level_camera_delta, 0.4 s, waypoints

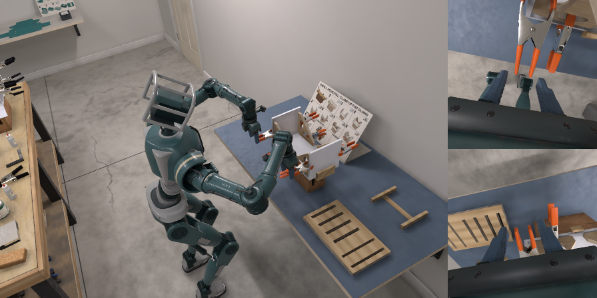R 150 1126 1111, 9 99 5, -47 0 88, 50. L 20 1126 1372, 9 99 6, 42 2 -91, 50. Base. Camera 2163, -8 65 76, 99 12 0

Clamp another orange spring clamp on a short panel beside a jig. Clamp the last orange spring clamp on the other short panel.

R470453473 L460453493500500500500 B500500500
